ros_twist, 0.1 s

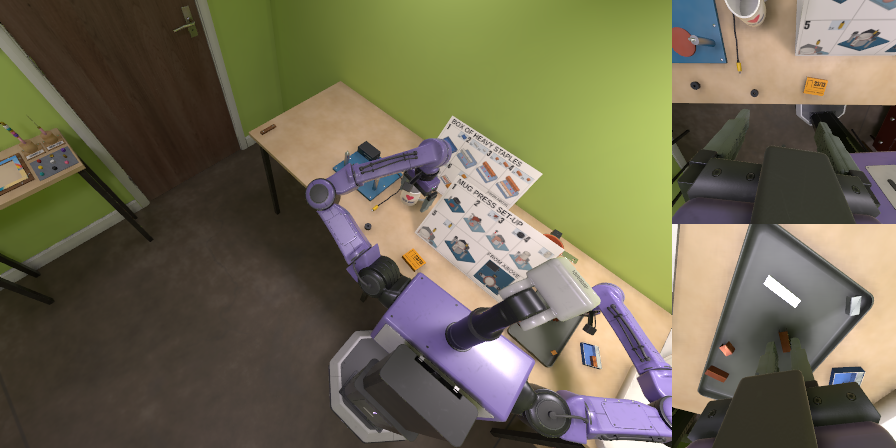R 514 -302 43, 0 0 -100, 56 -83 0, 21. L 369 330 310, 0 0 -100, -26 -97 0, 94. Base. Camera -278 152 1145, 40 31 -86, 67 -74 5

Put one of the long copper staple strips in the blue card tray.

right_twist: {linear: {x: -0.004, y: -0.007, z: -0.048}, angular: {x: 0.00, y: 0.00, z: 0.00}}
right_gripper: {position: 0.021}
left_twist: {linear: {x: 0.000, y: 0.000, z: 0.000}, angular: {x: 0.00, y: 0.00, z: 0.00}}
left_gripper: {position: 0.094}
cmd_vel: {linear: {x: 0.000, y: 0.000}, angular: {z: 0.00}}
